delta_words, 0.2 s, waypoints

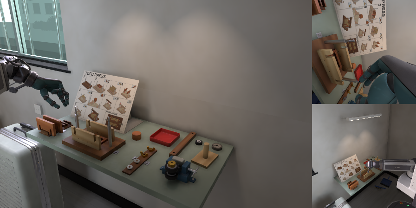R -389 355 892, 59 74 -32, 46 2 89, 27, tips 12 26 121, 21 67 123, 4 68 123, -8 29 64, -18 29 63. Base. Camera 597, 1 36 93, 100 -2 0

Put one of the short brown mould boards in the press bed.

R left 44 down 25 away 45 close 9t503505500i502497500m501497499r499502514l500504507 B499500500
